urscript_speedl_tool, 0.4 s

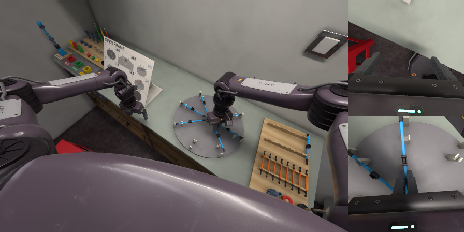R 225 641 290, 5 97 -26, -98 0 -20, 5. L -219 657 386, 0 100 0, 96 0 -26, 110. Base. Camera 1485, 0 86 50, 100 0 0

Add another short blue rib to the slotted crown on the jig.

speedl(in_tool([-0.009, 0.012, 0.016, 0.00, 0.01, 0.05]), a=5) # right
rq_move(255) # right
speedl(in_tool([0.000, 0.001, 0.000, 0.00, 0.00, 0.00]), a=5) # left
rq_move(0) # left
set_base([0.000, 0.000, 0.000])
